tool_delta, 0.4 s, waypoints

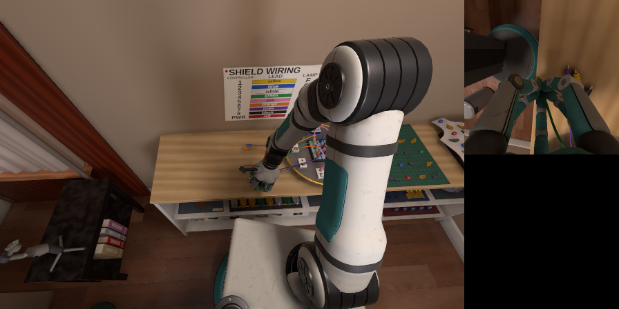R 117 793 346, -15 98 -15, 70 21 68, 7, tips 0 -12 143, 11 -4 143, 7 9 143, -7 8 143, -10 -3 142. Base. Camera 864, 0 85 53, 100 0 0

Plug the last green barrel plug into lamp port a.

R487535445497502465493t500510494i485505490m491488491r509488490l515505490 B500500500
